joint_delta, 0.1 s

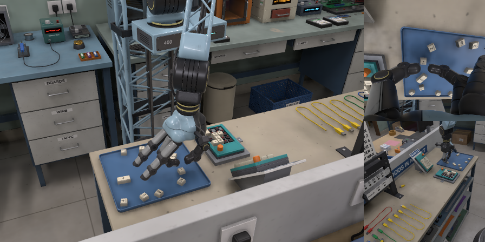R joints 8 46 -20 103 19 32 56, 665 -289 41, -1 -8 -100, -9 -99 8, 15, tips 0 -21 158, 30 125 157, 0 18 160, -30 125 157. Torso joints 563. Camera 1317 -691 686, -71 44 -55, 52 86 1

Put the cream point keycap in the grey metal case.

R502507503499503493499499t500499500i500501500m500500500r500500500
